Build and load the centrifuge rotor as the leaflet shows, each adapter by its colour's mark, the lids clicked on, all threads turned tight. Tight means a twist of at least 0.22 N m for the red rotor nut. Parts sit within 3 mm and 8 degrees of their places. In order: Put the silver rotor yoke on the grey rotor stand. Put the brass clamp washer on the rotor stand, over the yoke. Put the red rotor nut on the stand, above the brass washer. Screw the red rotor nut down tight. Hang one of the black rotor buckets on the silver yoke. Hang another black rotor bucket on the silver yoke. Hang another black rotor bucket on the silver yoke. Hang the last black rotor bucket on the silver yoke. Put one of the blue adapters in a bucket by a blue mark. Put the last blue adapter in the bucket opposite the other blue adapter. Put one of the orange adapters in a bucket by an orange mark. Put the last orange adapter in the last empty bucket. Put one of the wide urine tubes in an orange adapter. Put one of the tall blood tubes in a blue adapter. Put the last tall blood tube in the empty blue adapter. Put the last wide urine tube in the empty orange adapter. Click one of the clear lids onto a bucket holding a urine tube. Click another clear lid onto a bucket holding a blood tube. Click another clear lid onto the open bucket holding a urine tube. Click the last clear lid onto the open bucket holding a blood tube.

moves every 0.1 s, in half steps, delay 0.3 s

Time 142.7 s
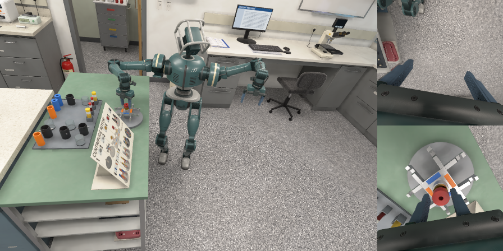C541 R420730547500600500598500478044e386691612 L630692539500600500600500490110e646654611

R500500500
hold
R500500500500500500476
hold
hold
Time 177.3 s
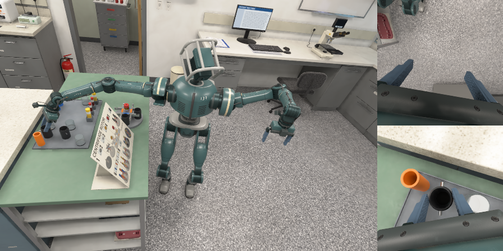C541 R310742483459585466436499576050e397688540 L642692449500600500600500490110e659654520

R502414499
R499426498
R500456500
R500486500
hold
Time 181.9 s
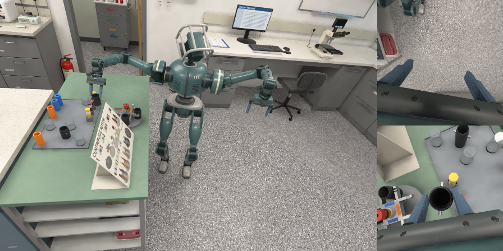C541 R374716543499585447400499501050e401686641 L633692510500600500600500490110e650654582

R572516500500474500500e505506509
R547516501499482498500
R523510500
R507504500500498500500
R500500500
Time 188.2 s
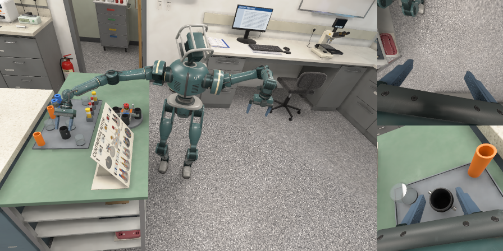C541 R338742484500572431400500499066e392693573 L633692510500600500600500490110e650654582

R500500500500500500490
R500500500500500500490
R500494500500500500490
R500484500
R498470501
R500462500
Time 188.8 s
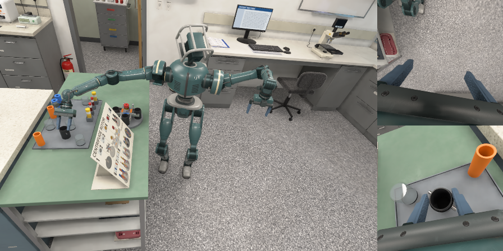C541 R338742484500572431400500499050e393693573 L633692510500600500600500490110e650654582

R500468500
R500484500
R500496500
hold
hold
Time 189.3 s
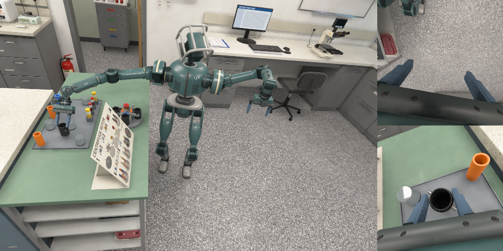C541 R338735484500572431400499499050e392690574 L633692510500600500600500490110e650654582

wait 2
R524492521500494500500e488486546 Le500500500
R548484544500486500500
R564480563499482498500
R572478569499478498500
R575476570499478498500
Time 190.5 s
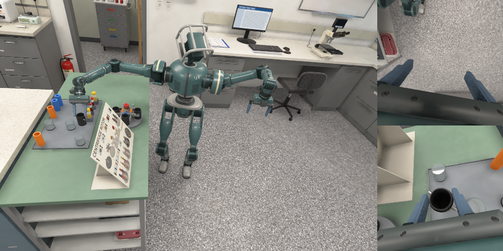C541 R361727506516572432403500477050e389687606 L633692510500600500600500490110e650654582

R576474572501476497500
R576474572499478498500
R577474573499478498500
R577478573500476500500
R577486573500476500500e536512558
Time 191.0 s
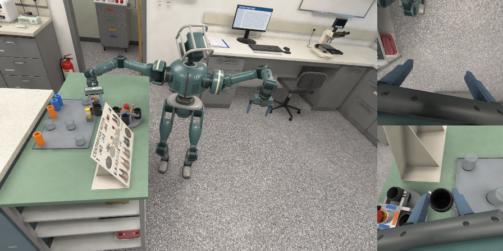C541 R381721525530572437410500457050e394689627 L633692510500600500600500490110e650654582

R577494573501476497500e538518554
R577496573501476497500e542516557
R577500573500478500500e546514552
R574506573500478500500
R567512568499478498500
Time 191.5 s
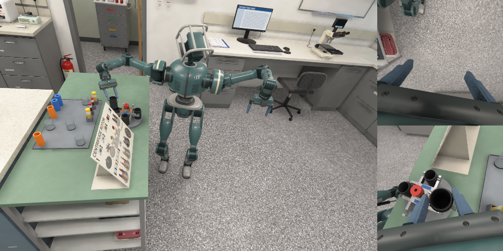C541 R402717546542572445421500439050e404691644 L633692510500600500600500490110e650654582

R552520553501484497500
R533518534502490499500
R516512516
R506504506500498500500
R500500500500498500500
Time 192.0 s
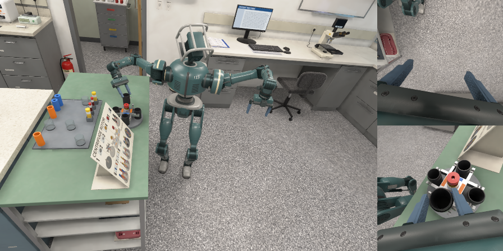C541 R419721562551572452432500427050e417695657 L633692510500600500600500490110e650654582

hold
hold
R501502502
R501504502
R500508500
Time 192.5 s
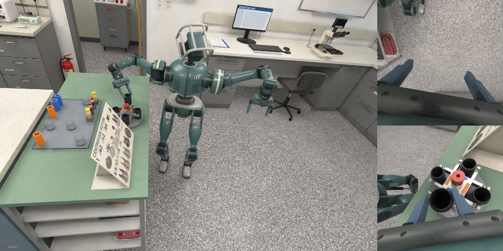C541 R420722564552572454434500425050e418695659 L633692510500600500600500490110e650654582

R500512500
R500520500
R500528500501500502500
R500538500
R500544500e503512501
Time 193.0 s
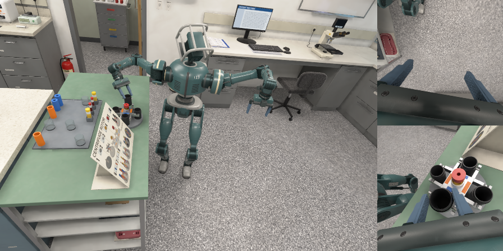C541 R420724564552572454434500425050e418695659 L633692510500600500600500490110e650654582

R498544501
R498540501
R501530502
R501520502
hold
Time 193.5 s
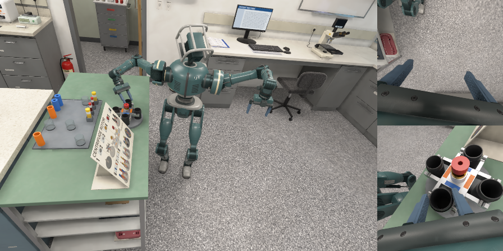C541 R420735564552572454434500425050e419697659 L633692510500600500600500490110e650654582

hold
hold
R498504501502500499512
hold
hold
hold
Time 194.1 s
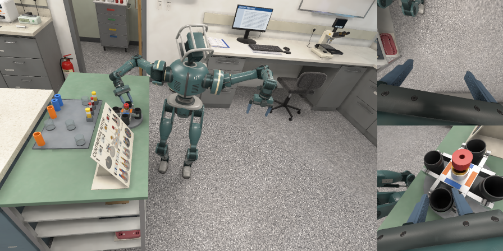C541 R421738563552572454434499425050e419698659 L634692510500600500600500490110e650654582

R500496500
R496474500500502500500
R485454497500506500500
R454464492500518500500e495498496
R421482488500528500493e491502492
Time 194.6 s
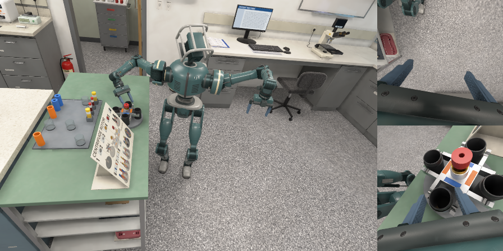C541 R420739564552572454434500425062e419698659 L633692510500600500600500490110e650654582

R406494485500534500500e487500489
R400498483500536500500e482496485
R400500486500536500500e482496485
R400500486501536502500e482496485
R400500486501536502500e481498483
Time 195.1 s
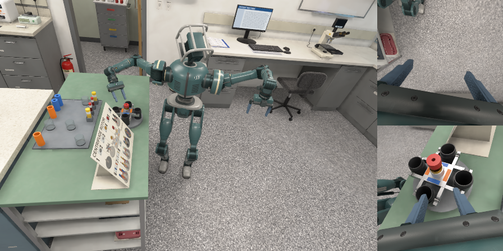C541 R405731561542572445421500439055e417697658 L633692510500600500600500490110e650654582

R400500486500536500500
R401500488500536500500
R401500488499536503500
R401498488499536503500
R398498487501536502500e473496469
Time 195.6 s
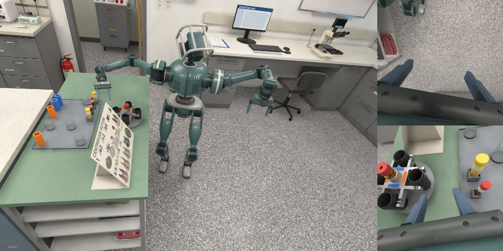C541 R377731557522572434405501469055e411695653 L633692510500600500600500490110e650654582

R399498489501536502500
R399498489498536501500
R399498489498536501500
R400500491501536502500
R400500491501536502500
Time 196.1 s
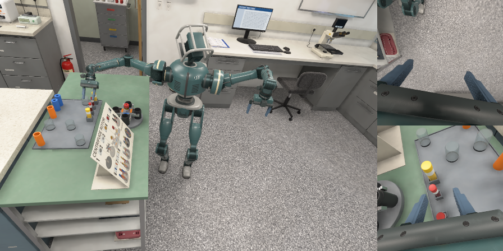C541 R350730554499572431400500502055e404693645 L633692510500600500600500490110e650654582

R400498491501536502500e471494445
R398498492501536502500
R400498491501536502500
R403498491501536502500
R408498493499534503500
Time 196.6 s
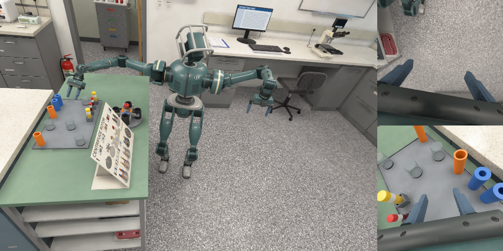C541 R322730551476572435406501535055e396690632 L634692510500600500600500490110e650654582

R428506495501526502500
R451512496501518502500
R476510498
hold
hold
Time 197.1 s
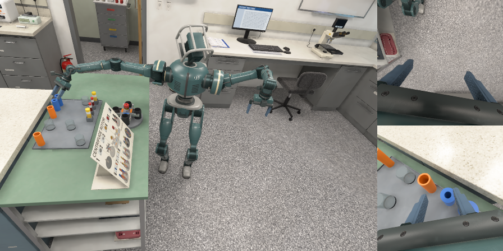C541 R298730549458572445421501561055e389688611 L633692510500600500600500490110e650654582

hold
R498522501
R497540502501502502500
R497538502
R498524501
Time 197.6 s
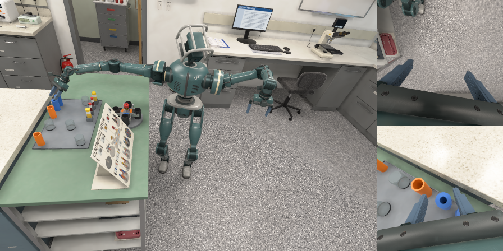C541 R295732548456572447423500564055e389688607 L633692510500600500600500490110e650654582

R500512500
hold
R500500500
R500500500500500500460
R500500500500500500460
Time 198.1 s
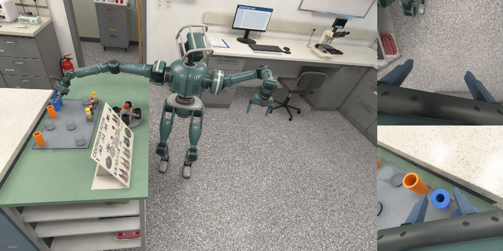C541 R294740549455572447424499565055e389689605 L633692510500600500600500490110e650654582

R500500500500500500460
R500500500500500500460
R500500500500500500461
hold
R500498500
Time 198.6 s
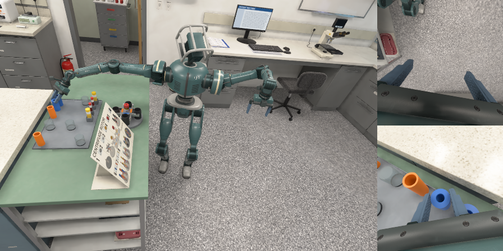C541 R294740549455572447424499565039e389689605 L633692510500600500600500490110e650654582

R500488500
R500476500
R500466500
R500464500
R500476500
hold
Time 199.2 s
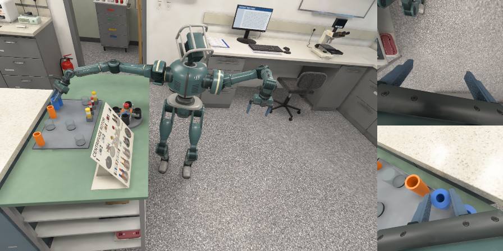C541 R294736549455572447424499565038e389688606 L633692510500600500600500490110e650654582

hold
hold
R533490493499490498500
R565478485499480498500e514502568
R587468482500474500500e517506578
R596464479500470500500e520506571
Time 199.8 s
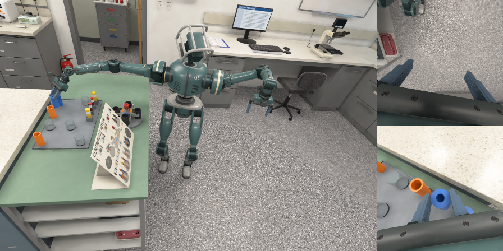C541 R294732549455572447424499565038e389688606 L633692510500600500600500490110e650654582

R604462477500468500500e520504562
R603462478499468498500e520504551
R603464478499466498500e516500539
R604464477500466500500e515500533
R605462479500468500500e515504530
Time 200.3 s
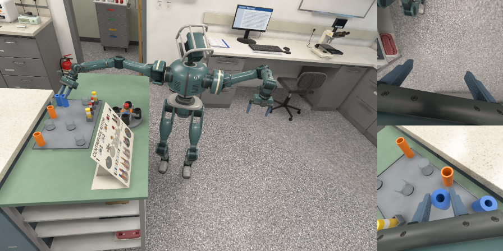C541 R317724544468572438411499545038e393689626 L633692510500600500600500490110e650654582

R605462479499468498500e510502522
R607470478499466498500e510506517
R610482478500466500500e509508516
R613490479499464498500e508504514
R613498479499464498500e506504510
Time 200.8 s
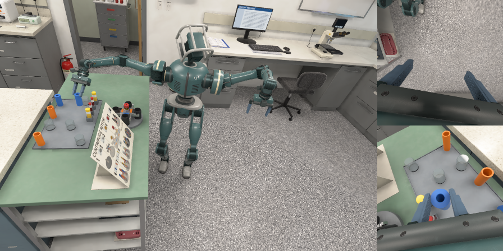C541 R345714539487572432401498517038e398689635 L633692510500600500600500490110e650654582

R611502480500466500500e504504507
R613504479500466500500e502504503
R609504481501466497500e498506497
R612504482501464497500e495504491
R609504481500466500500e492502486
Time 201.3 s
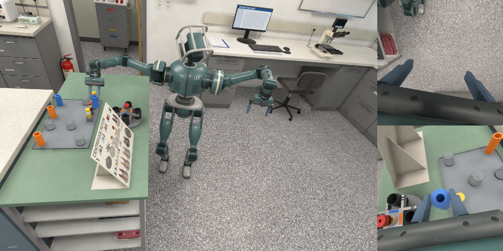C541 R376712533509572431401498485038e400690639 L633692510500600500600500490110e650654582

R609506481500466500500e489500481
R604506484500468500500e487498477
R598504485500470500500e486498476
R575508489499476498500
R549512493499484498500
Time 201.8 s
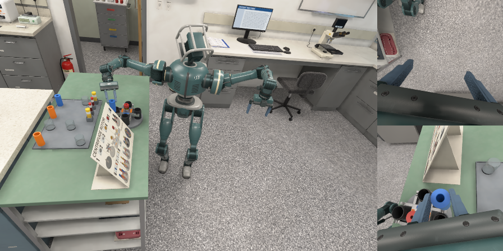C541 R406713529530572438411498454038e398691636 L633692510500600500600500490110e650654582

R524510498
R509502499500498500500
hold
hold
R497502499
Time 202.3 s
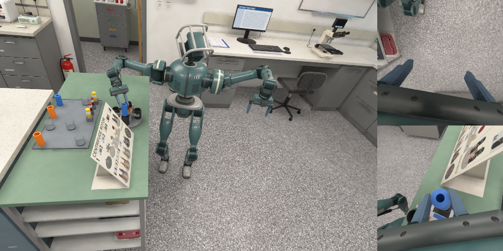C541 R423716526541572444421498439038e396690631 L633692510500600500600500490110e650654582

R498504497
R498508497
R499512498
R500518500
R501524502
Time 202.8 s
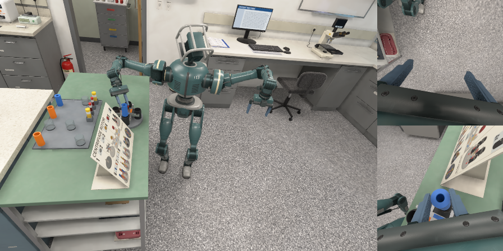C541 R423716526542572445421498439038e395690630 L633692510500600500600500490110e650654582

R500532500498500501500
R498538501
R498542501
R498542501
R500540500e501506502
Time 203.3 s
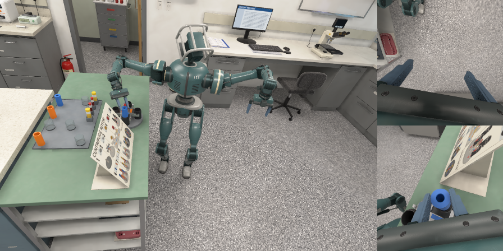C541 R423723526542572444421498439038e396690631 L633692510500600500600500490110e650654582

R500536500
R500528500
R500518500
hold
hold
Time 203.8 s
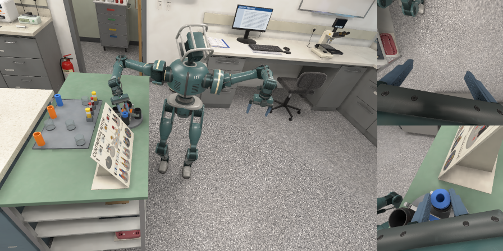C541 R423734526542572444421498439038e396690632 L633692510500600500600500490110e650654582

hold
R500504500500500500512
hold
hold
hold
R497490502
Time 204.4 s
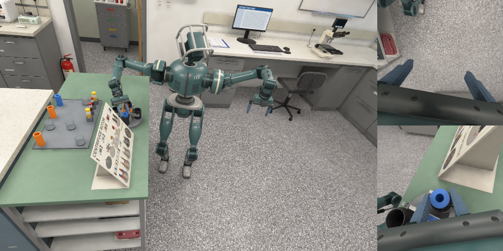C541 R423735526542571444421498439046e396690632 L634692510500600500600500490110e650654582

R490464503503504501500
R470456508501512502500
R438474517501524502500
R414492522502534499504e522506538
R403500524502538499500e522504538
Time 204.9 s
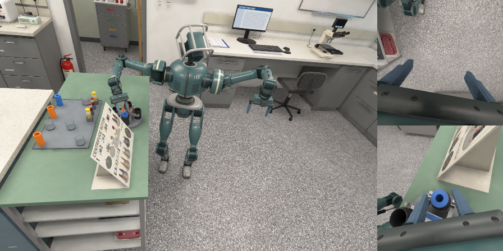C541 R421730526540572443420498441050e396690632 L633692510500600500600500490110e650654582

R403502524503538501500e518498527
R404502525503538501500e516494523
R404502525503536501500e513498518
R403502528503536501500
R403502528503538501500
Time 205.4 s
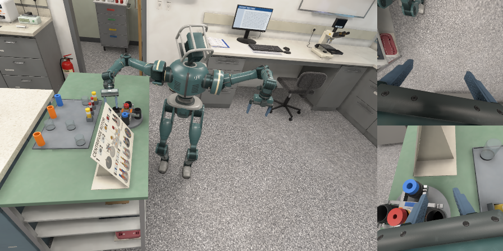C541 R397728532520573435405499469054e401690641 L634692510500600500600500490110e650654582

R403502528503538501500
R405502527503538501500e500494500
R405502527503538501500e496494498
R403500528503538501500e493494492
R406500529503536501500
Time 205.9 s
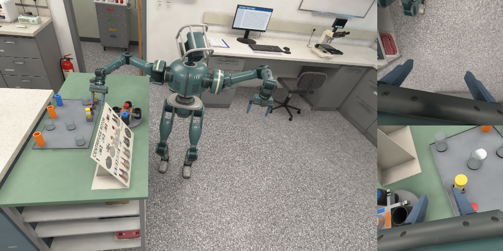C541 R371729540497575434400499504054e404688645 L633692510500600500600500490110e650654582

R404502530502538499500
R406502529502538499500
R406502529503538501500e484494477
R406500529503536501500e481500472
R405500532502538499500
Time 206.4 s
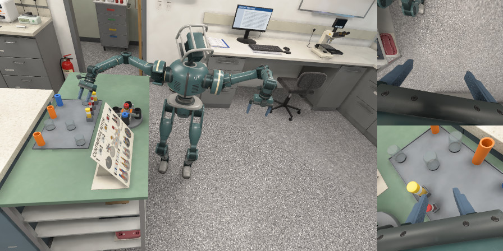C541 R344729547475576440408500539054e402686642 L634692510500600500600500490110e650654582

R405502532502538499500
R407502531503536501500
R407500531503538501500
R408500532502538499500e476506442
R411500530500536500500
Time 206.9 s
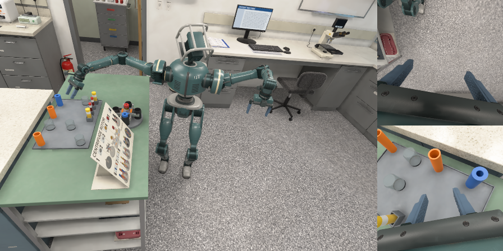C541 R318729555457578454427500568054e397684634 L633692510500600500600500490110e650654582

R424504525500532500500
R445512518502524499500
R468512512501514502500
R486506504
hold
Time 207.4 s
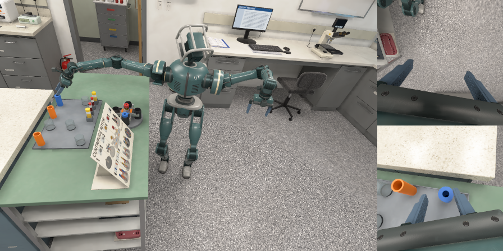C541 R295730563446579471453501588054e391685618 L633692510500600500600500490110e650654582

hold
R500500500
R500512500
R501534497501500497500
R502542496
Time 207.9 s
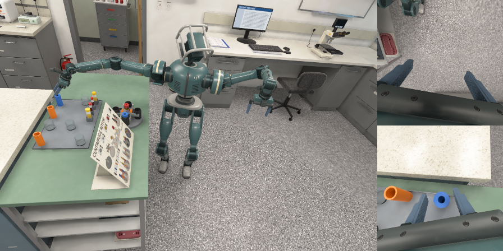C541 R292732564444578473456500590054e390686613 L633692510500600500600500490110e650654582

R501532497
R500518500
hold
R501502502500498500500
R500500500500498500460
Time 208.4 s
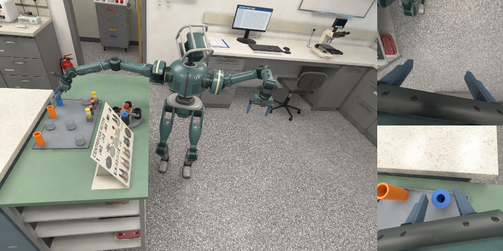C541 R292739564445579473457500590054e389686612 L633692510500600500600500490110e650654582

R500500500500500500460
R502500499500500500460
R500500500500500500460
R500500500500500500490
R500500500500500500490
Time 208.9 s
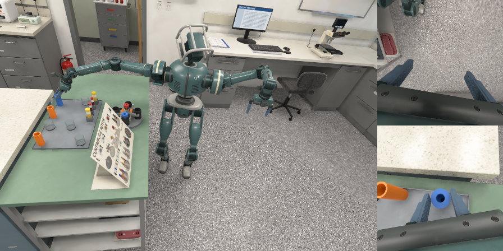C541 R292740564445579473456500590039e389686611 L633692510500600500600500490110e650654582

R500498500500500500490
R500488500
R500476500
R500466500
R500464500
R500476500
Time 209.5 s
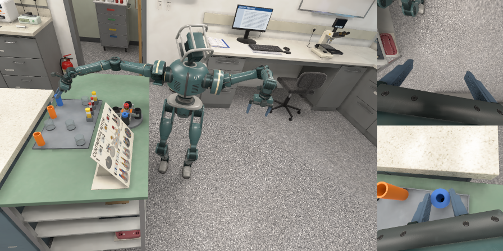C541 R292739564445579473456500590038e389686612 L633692510500600500600500490110e650654582

hold
hold
hold
R521492497500490500500
R545482495500478500500e511498556
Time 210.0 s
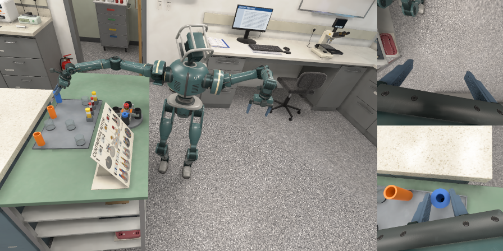C541 R292732564445579473456500590038e390686612 L633692510500600500600500490110e650654582

R561476497500470500500
R570474497499466498500
R573472495499464498500
R573472495500462500500
R571472496500462500500
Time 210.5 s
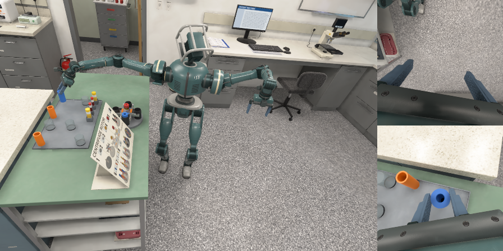C541 R302728563450579464441500581038e392685622 L633692510500600500600500490110e650654582

R571472496499464498500e521510541
R574472497501464497500
R574472497501462497500
R574470497500462500500
R574472497500464500500
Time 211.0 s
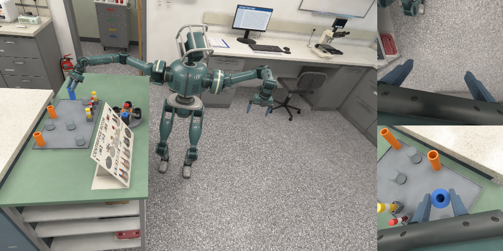C541 R322720562465579449418500557038e399685637 L633692510500600500600500490110e650654582

R574472497499464498500e515510522
R574476497499462498500e513514518
R574484497499462498500e511510515
R575492498499462498500e514512517
R573496499500464500500e514512517
